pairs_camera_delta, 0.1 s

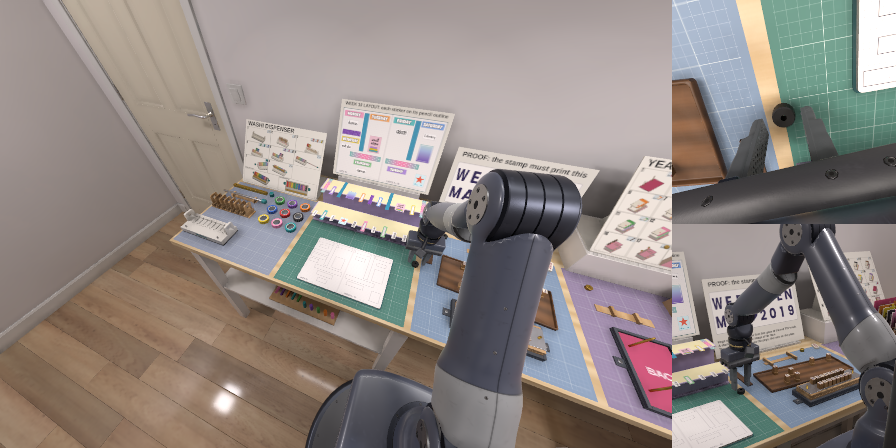R 286 127 790, 0 69 72, -96 -19 18, 36. Base. Camera 686, 0 -69 -72

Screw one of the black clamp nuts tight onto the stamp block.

position x=+0 y=+9 z=+9 | base forward=+0 left=+0 turn_left=+0.0
